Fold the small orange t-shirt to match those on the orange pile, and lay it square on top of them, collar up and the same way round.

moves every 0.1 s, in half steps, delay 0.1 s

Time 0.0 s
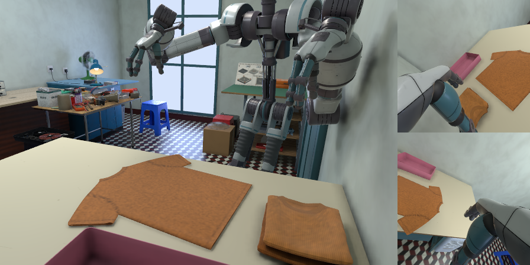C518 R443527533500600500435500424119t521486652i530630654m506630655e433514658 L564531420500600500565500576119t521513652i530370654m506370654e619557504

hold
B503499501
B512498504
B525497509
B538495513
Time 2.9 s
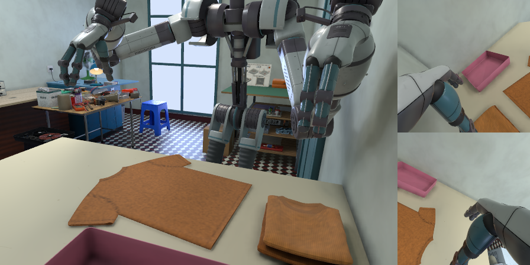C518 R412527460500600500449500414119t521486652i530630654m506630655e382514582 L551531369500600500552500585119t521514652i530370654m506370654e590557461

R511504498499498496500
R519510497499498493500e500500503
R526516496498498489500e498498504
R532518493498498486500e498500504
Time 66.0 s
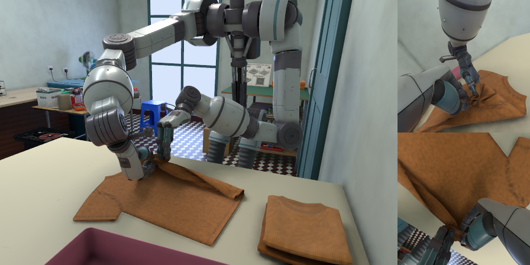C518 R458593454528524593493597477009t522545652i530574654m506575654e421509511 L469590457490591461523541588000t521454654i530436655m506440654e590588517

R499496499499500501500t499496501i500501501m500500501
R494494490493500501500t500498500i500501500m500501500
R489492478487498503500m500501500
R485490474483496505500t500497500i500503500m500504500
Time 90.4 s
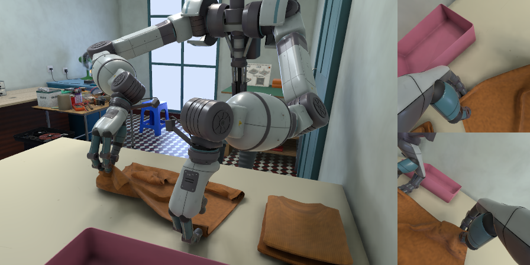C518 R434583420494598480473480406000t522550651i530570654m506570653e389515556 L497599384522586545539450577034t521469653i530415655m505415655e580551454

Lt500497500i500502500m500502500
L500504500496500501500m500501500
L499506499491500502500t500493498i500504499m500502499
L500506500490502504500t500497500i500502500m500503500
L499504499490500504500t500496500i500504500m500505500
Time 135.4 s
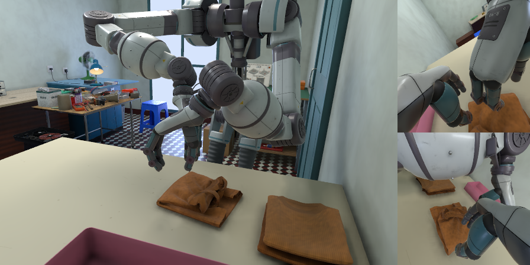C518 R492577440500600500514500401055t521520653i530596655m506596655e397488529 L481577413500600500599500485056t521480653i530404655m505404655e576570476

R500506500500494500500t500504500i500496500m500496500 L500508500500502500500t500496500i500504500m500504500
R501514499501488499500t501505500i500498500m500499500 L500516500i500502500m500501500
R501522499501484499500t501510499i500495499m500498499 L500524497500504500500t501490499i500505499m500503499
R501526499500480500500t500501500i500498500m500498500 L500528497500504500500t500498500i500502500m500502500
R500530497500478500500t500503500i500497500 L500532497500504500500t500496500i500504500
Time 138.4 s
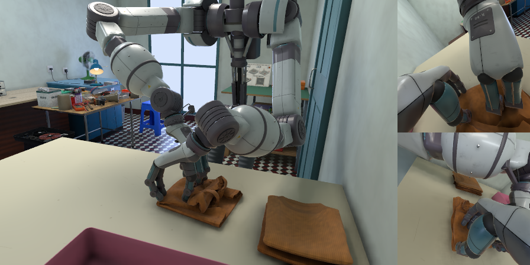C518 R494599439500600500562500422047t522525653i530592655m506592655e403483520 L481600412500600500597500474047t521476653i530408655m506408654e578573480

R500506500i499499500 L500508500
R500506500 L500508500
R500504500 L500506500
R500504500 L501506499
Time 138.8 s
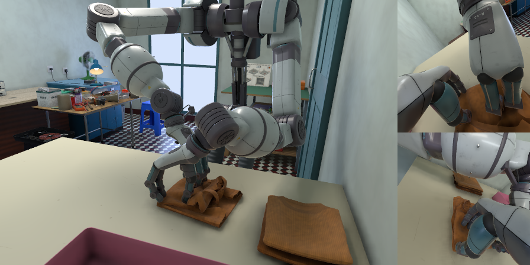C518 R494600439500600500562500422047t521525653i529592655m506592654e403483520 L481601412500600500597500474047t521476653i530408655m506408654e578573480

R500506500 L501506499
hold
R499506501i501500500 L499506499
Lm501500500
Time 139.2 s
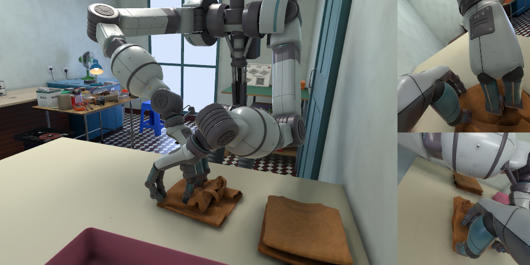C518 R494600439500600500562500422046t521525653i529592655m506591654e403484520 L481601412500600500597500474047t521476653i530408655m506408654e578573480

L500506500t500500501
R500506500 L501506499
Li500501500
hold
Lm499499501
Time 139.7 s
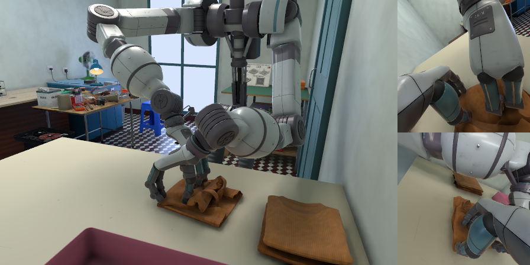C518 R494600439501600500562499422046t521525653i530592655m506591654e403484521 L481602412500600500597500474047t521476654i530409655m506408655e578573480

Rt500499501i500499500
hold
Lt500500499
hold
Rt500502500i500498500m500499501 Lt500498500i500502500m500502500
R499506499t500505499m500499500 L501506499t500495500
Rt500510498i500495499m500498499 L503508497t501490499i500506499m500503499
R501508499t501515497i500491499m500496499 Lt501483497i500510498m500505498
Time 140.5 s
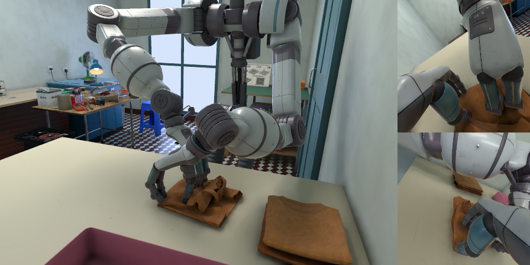C518 R494600439501600500562499422043t521526653i530591655m506590654e403484521 L481602412500600500597500474044t521474653i530410655m506410655e578573480

Rt501518496i500488498m500495499 L503506497t501481496i500512498m500507499
R500506497t501514497i500490498m500494499 L503506500t501484496i500509498m500506499
R500506497t501511497i500491498m500494499 L504506499t501489498i500507499m500505500
Rt501507499i500494499m500495500 Lt501492498i500506499m500504499
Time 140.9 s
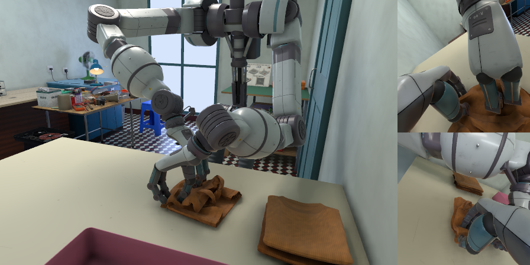C518 R494600438501600500562500422018t522544650i530580653m506585653e404485520 L482602412500600500597500474019t522458650i530421653m506417653e578573480

R500506497i500495499m500496500 L503506497m500504500
R500506497t500505499i500495499m500496500 Lt501493499i500506499m500504500
R500506497t500505499i500495499m500496500 L504508499m500504500
R500506497t501506499i500495500m500496500 L504508499t500492499i500506499m500504500
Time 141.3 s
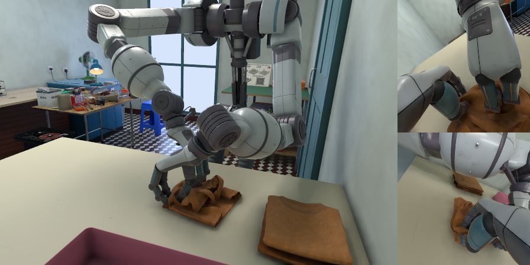C518 R495601438500600500562500422010t522548650i530575652m506580653e404485519 L482602412500600500597500474012t523455650i530424653m506420653e579573480

R500508497t501506499i500495500 L506508498t500492498i500507499m500504500
R500508497t501507498i500494499m500496500 Lt501491497i500508498m500505499
R500508497t501508497i500494498m500496499 Lt501491497m500505499
R502508496t501509497i500494498m500496499 L504508496t501491497i499508498m500505499
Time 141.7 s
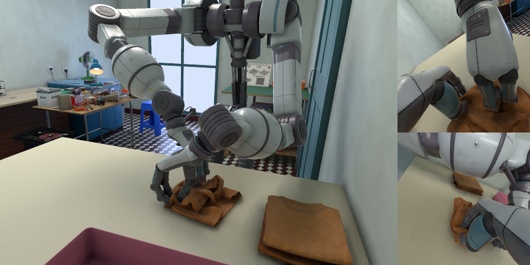C518 R495601437501600500562500422007t522548650i530573653m506577653e405485519 L483602412500600500597500474008t522453650i530425653m506423653e579573480

Rm500496499 L506508498
R502506496 L507508496i499508498
Lt501490498i500509498m500504499
R502508496i499494499 L506508495t501490497i500509497
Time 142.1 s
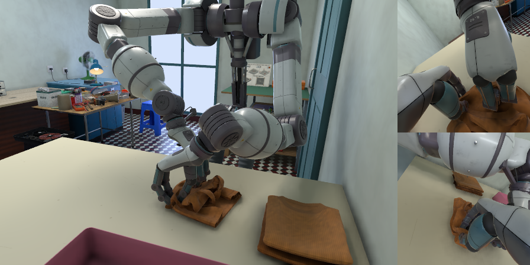C518 R495601437501600500562500422006t522548650i530572652m506576653e405485518 L483602412500600500597500474007t522452650i529425653m506424653e579573480

R502506496 L507508496m500505499
R503506495t501510497 L507508496t501489497i500510497
R503508495t501511497i500494498m500497500 L507508496
R503508495
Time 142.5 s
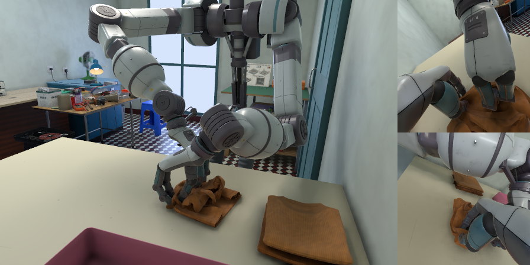C518 R496601436500600500562500422005t522547651i529571653m506575652e406485518 L484602412499600500597501474006t522452651i530425654m505425654e580573480

Lt501489496i499511497m501506498
R500506497t501512496i500494498m500497499 L504508496
hold
Lt501488496i500511496
R500508497
hold
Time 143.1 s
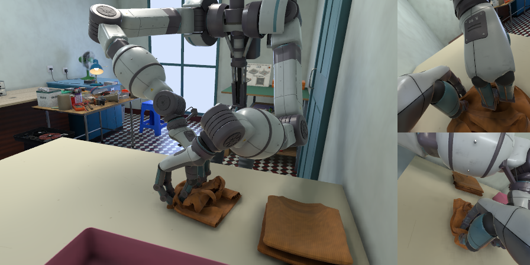C518 R496601436500600500562500422005t522547651i530571653m505574653e406485517 L484602412500600500597501474006t522452651i530426654m506426654e580573480

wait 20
R500498497 L504500496
R501488499500498500500 L507490496500498500500
R503478497 L507478496
R503472497500498500500t501512496i500493498 L507470496500496503500
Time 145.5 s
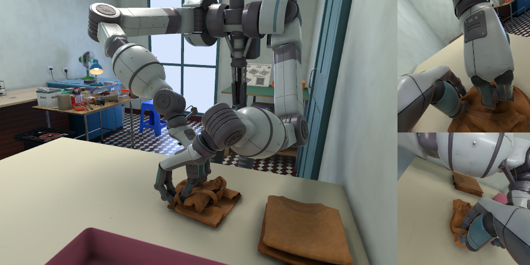C518 R496599436500600500563500422005t522547651i530572653m505574653e406484517 L485600411500600500597500475005t522452651i530427654m506426653e581573480

R503466497500498500500 L506464498i500510497
R504464499500496500500t501512496 L507466499501496501500
R506464500m501496499 L507464499501496501500m500505499
R504462499500496500500t501512496i500492497e506454492 L509464498501496501500
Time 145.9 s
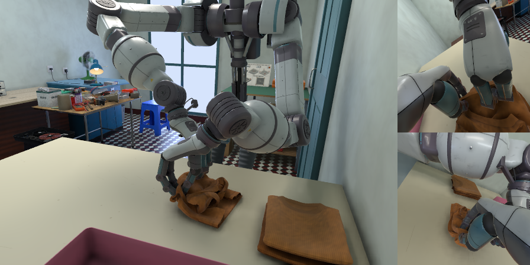C518 R497592435500600500564500423005t522548651i530572653m505574653e406478517 L486593411498600500597502478005t522452652i530427654m506426653e582572479

R504464499501496499500e508452491 L507462496m500505498
R503462497e507454493 L506464498501498501500t502486496i499510497m500505498
R503468500501496501500t501513496 L507466499501496501500
R503468500 L506470500501496501500t502486495m500505498
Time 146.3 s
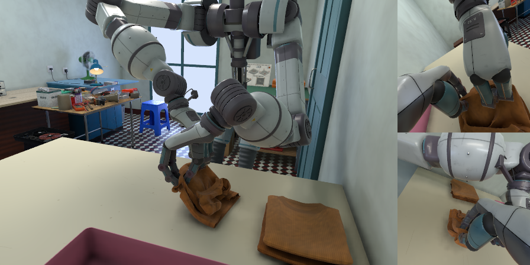C518 R498584435500600500566500425004t522548651i530572653m506574653e406469516 L487585410497600501598503480005t522452652i530428654m506427654e582571477

R504474499 L504474499t502485495i500511496m500506498
R504478499501498499500 L504480499501498501500
Ri499491497 L503488497
R500496500 L501496499
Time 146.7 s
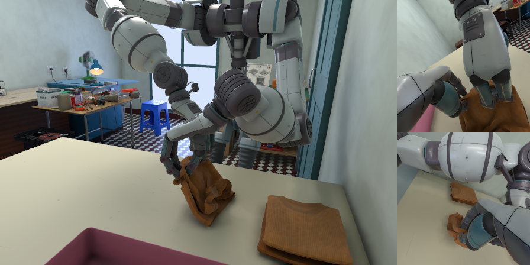C518 R498579435500600500567500426004t523548651i530572653m506574653e407463516 L488580410496600501598504482004t521452652i530428654m506428654e582571476

hold
hold
hold
hold
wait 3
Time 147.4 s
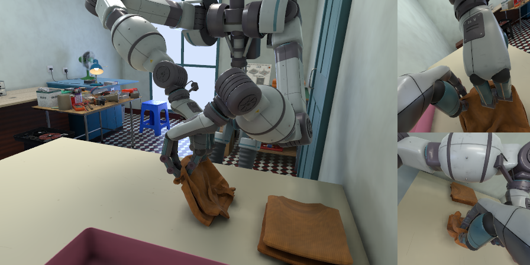C518 R498578435500600500567500426004t522548651i529572653m506574653e407462516 L488580410496600501598504482004t521452652i530428654m506428654e582570476

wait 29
R500490500500498500500 L501490499500496503500
R500480500500496500500 L504482499498494504500
R501472499500494500500 L507474499500492506500e498506507
R503472500500492500500e497484505 L507472499500490506500
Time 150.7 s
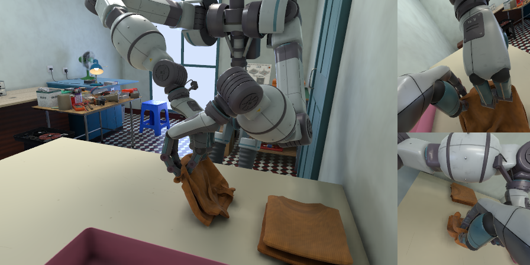C518 R498577435500600500568500427004t522548651i529572653m506574653e408460516 L489578409494600501599506484004t521452652i530428654m506428654e583571477

R503468500500490500500e488500513 L509468498501488507500
R501466501500490500500 L511464498501488507500
R501464501500490500500 L513464499501486507500
R501464501500490500500 L516464500501486507500
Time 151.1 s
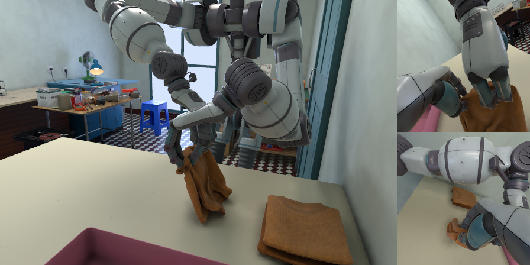C518 R499570435500600500573500432004t522548651i529572653m506574653e406458517 L490571409490599500599510492004t521452652i530428654m506428654e583572478

R503462503501488499500 L516462500501486507500
R504460502501488499500 L518460500500484508500
R504462502500488500500 L518462500500484508500
R503462500500486500500e491498508 L521464500500484508500
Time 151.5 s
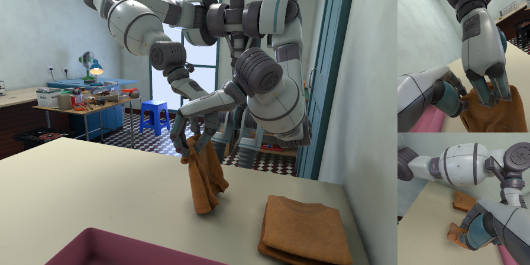C518 R499563435500600500578500437004t523548651i529572653m506574653e404457520 L493564409484599499599516502004t521452652i530428654m506428654e585573480

R503464503500480500500 L523464501500476508500
R504464502501474499500 L525466504498468507500e502520533
R505466503501472499500m500496499 L527464506497466508500e501522540
R503466503501470499500 L529466509495466510500
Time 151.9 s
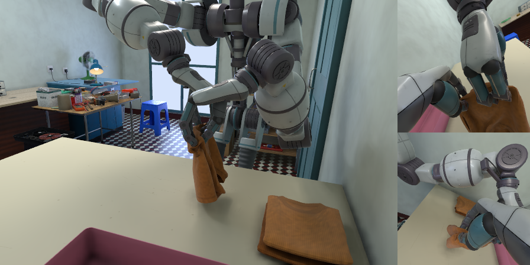C518 R500555435500600500586500449004t523548652i529572653m506574653e402459521 L498556409479598496596521518004t521452652i530428654m506428654e586576484

R504470504500470500500 L532470512497468508500i499511497
R505472503500472500500m500496498 L533472510495468507500
R507472502500474500500i500490497 L532472509497470505500
R505476503501476499500 L532478512498470507500t503484495i500511496m500507498
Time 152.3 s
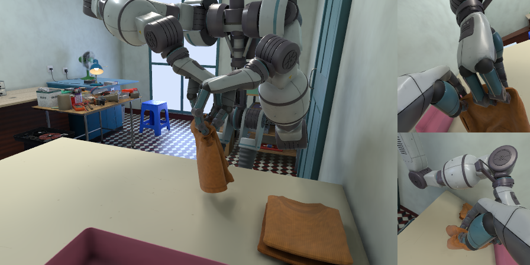C518 R501548436500600499595500467004t523548652i529572653m506573654e401465522 L504549410475596487588528539004t520453652i529429654m506428654e587580492

R504478504501478499500 L529480512498474507500i500511496
R504482504501480501500m500496499e509500489 L528480510497476505500
R503484503501482501500t500513496e509496489 L526484509497478503500t504483494i500512496m501507497
R504484502500484500500 L524486508497482503500e516506518
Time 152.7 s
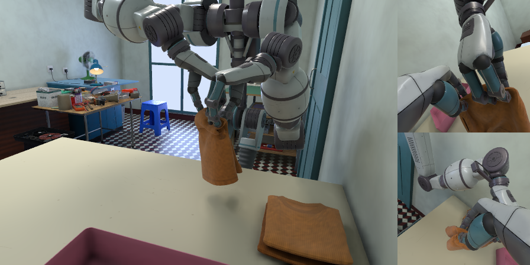C518 R502544437501600500599499483004t523548652i529572654m506573653e402467520 L510545412474595481577532555004t520453653i530429654m505428655e588583499

R504492502500490500500t500514495 L514494506499490501500e519502510
R503496500i500489496m500495498 Lt504482494e513500502
hold
L499500499500500500500
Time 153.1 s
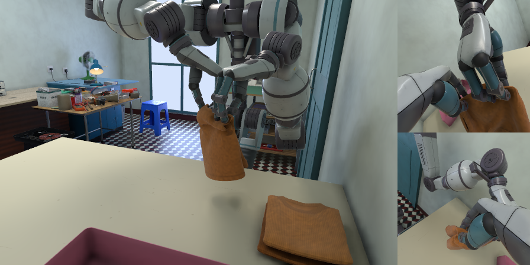C518 R503542437500600499600500490004t524548652i529572654m506573654e404467519 L513543413474594478572534561003t520453653i531430654m506428655e590584502

hold
hold
hold
hold
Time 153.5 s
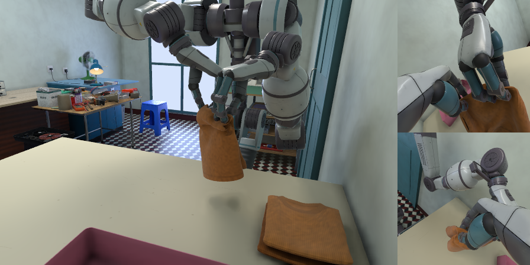C518 R502542437500600500600500490003t524548652i529572654m505572654e404467519 L513543413474594478572534561003t520453653i531430654m506428655e590584501

hold
L497498500
hold
L500500500
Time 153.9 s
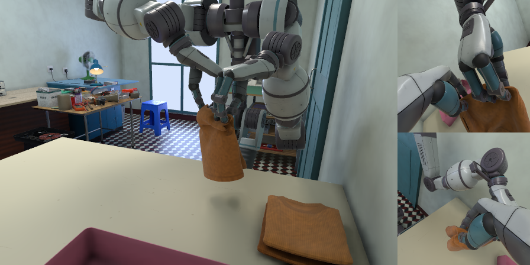C518 R502542437500600500600500490003t524548652i529572654m505572654e404467519 L513543413474594478572534561003t520453653i531430654m506428655e590584501

hold
hold
hold
hold
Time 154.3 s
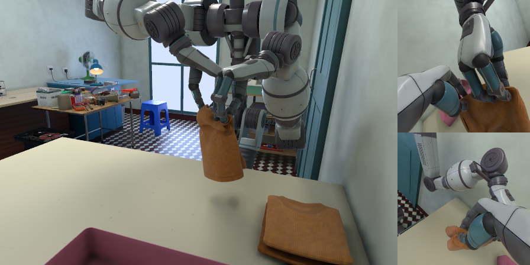C518 R502542437500600500600500490003t524548652i529572654m505572654e404467519 L513543413474594478572534561003t520453653i531430654m506428655e590584501

hold
hold
hold
hold
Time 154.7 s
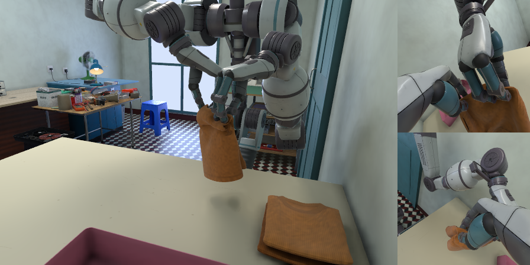C518 R502542437500600500600500490003t524548652i529572654m505572654e404467519 L513543413474594478572534561003t520453653i531430654m506428655e590584501

hold
hold
hold
hold
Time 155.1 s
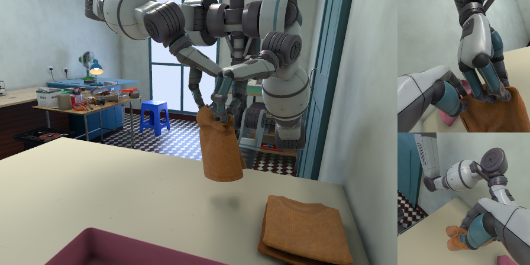C518 R502542437500600500600500490003t524548652i529572654m505572654e404467519 L513543413474594478572534561003t520453653i531430654m506428655e590584501

hold
hold
hold
R504500499500496500500 L506498500500496500500
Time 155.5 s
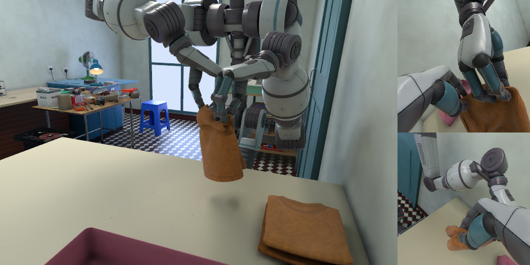C518 R502542437500600500600500490003t524548652i529572654m505572654e404467519 L513543413474594478572534561003t520453653i531430654m506428655e590584501

R509500495500492500500 L514498501500490500500
R515500492500488500500 L523498501501486501500
R516500491500488500500 L527500500500484500500
R519498491500486500500 L530500500500482500500
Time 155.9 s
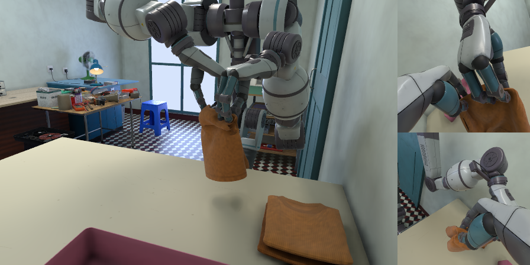C518 R504542436500600499600500496003t524548652i529572654m505572654e405468517 L516543413475594476567534566003t520453653i531430654m506428655e590584503

R519498491500484500500 L531500502500482500500e526502511
R520498490501482501500 L532498503500480500500e547498504
R522500489501482501500 L535498501500480500500e539498505
R525500489500482500500 L535498501500478500500
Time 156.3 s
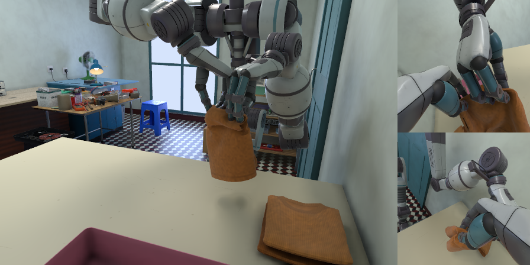C518 R508542434500600500600500507003t524548652i529572654m505572654e410470513 L523543414479594473558534574003t519453653i531430654m506428655e595585505

R522498489500484500500 L535498501500478500500
R520498490500484500500 L532498503500478500500
R520498490500482500500 L534498502500480500500
R520500490500482500500e531502475 L533500500500480500500
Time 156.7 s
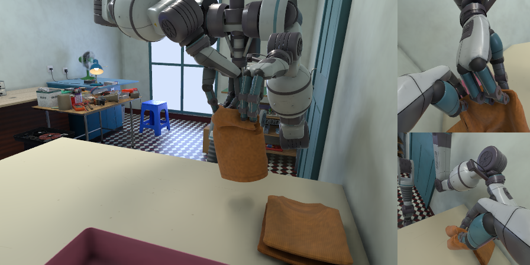C518 R513541432500600500598500519003t524548652i529572654m505572654e416472507 L530542414482594470546534582003t519453653i531430654m506428655e596586509

R520500490501484501500 L531498499499480499500
R518498490501486501500 L528498502499482499500
R517500493500486500500 L525500501501484499500
R512500492500488500500 L523500501501486499500
